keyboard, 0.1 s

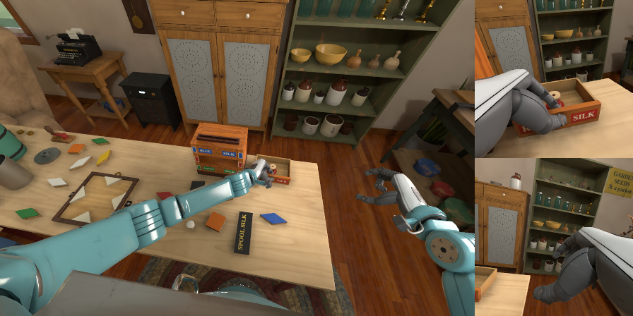R 368 449 278, -35 74 57, 48 -38 79, 41, tips 15 8 124, 15 85 125, 6 43 74. L 137 612 422, 63 77 9, -5 16 -99, 1, tips 15 -33 124, 16 -54 125, 6 -43 65. Base. Camera 651, 0 76 64, 100 0 0

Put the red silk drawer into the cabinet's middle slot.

L> r12 s1 x1
